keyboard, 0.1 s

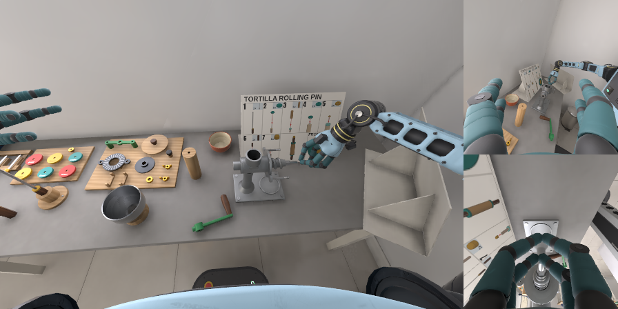R 263 494 347, -37 93 -3, 7 0 -100, 0, tips 19 -4 131, 19 8 131, -19 3 131, -19 -11 130. L -369 211 261, 91 7 40, 40 -26 -88, 112, tips 19 66 131, 19 -66 131, -19 -66 131, -19 66 131. Base. Camera 1442, 0 79 61, 100 0 0

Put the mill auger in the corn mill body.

R> a2 r1 thumb 0 2 0 index 0 -2 -1 middle 0 -2 -2 ring 0 2 -1
